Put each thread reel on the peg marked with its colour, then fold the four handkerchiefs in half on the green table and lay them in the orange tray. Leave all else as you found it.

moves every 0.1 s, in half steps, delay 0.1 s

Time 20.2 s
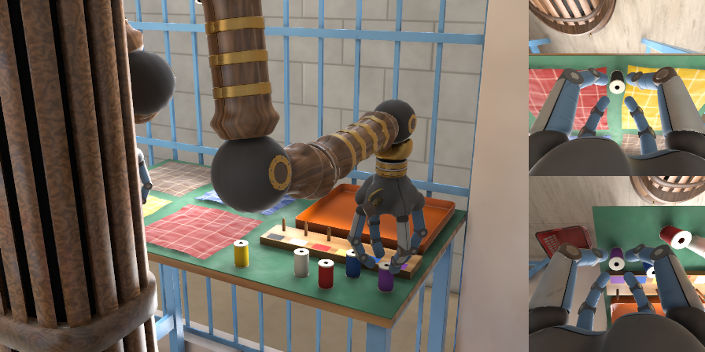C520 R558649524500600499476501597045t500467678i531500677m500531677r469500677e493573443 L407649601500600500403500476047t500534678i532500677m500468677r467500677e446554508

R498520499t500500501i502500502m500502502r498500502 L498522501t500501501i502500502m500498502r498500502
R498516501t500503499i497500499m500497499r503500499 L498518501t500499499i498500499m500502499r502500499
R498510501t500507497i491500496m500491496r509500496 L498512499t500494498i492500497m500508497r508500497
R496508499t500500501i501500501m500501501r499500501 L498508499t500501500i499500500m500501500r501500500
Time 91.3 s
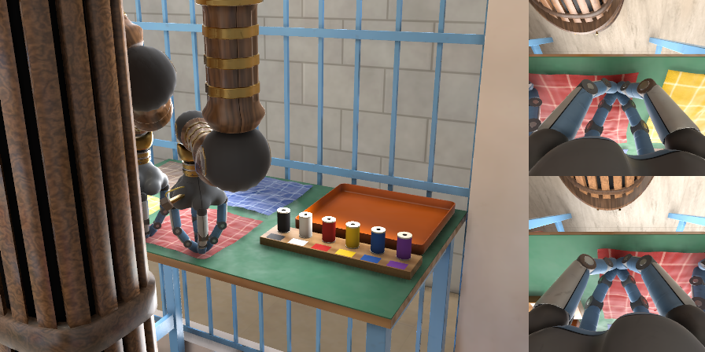C520 R460661571500600500476500597001t500489677i510499677m500509677r490499677e487577472 L423662594500600500403500476001t500511677i510500676m500490677r490500677e448551502

Rt500501500i498501499m500497499r503501499 L500500500t500485491i479500486m500523485r521500486
Rt500509495i486501492m500485491r515501491 Lt500479486i472500479m500530478r529500478
Rt500504501i497501501m500496501r503500501 Lt500498501i499500502m500502501r501500502
R498500501t500503501r503500501 Lt500498502m500502502
Rt500504500i496501500m499496500r504500500 L499500498t500497501m500503501r502500501
Rt500508499i492501501m500492500r508501501 Lt500494500i494500500m500507501r507500501
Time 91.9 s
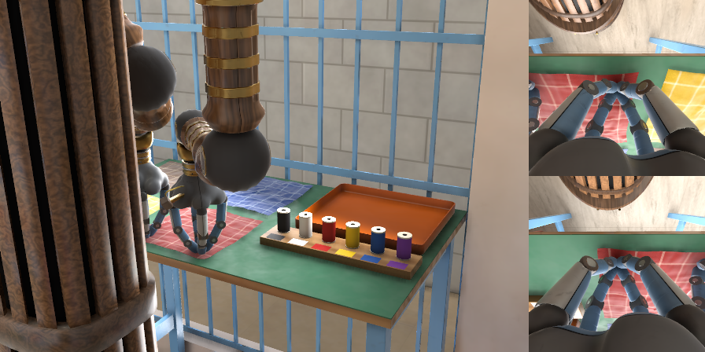C520 R460661571500600500476500597003t500488680i512499680m500510680r489499680e487576472 L423661595500600500403500476003t500511680i511500679m500489680r489500680e448551502

Ri492501501m500491500 Lt500492499i493500501m500508501r508500501
Rt500510499i490501499r508501499 Lt500490499i491500500m500509499r510500499
Rt500515494i486501493m500486493r515501493 Lt500486496i486499495m500512495r512500495
Rt500524485i470501483m500470483r531501482 Lt500478486i473499484m500529484r529499484
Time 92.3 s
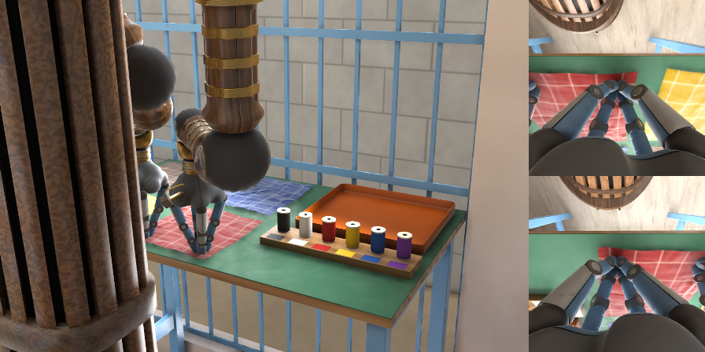C520 R460660572500600500476500597002t500488684i510499683m500510684r490499684e487576472 L423660595500600500403500476002t500511684i510500683m500490684r490500684e448551502

Rt500532478i457501471m500456471r545501470 Lt500468479i459500473m500543472r543500472
Rt500534476i453501467m500453467r548501466 Lt500465476i454500467m500548466r548500466
Rr547501467 Li454499468
Lt500465478
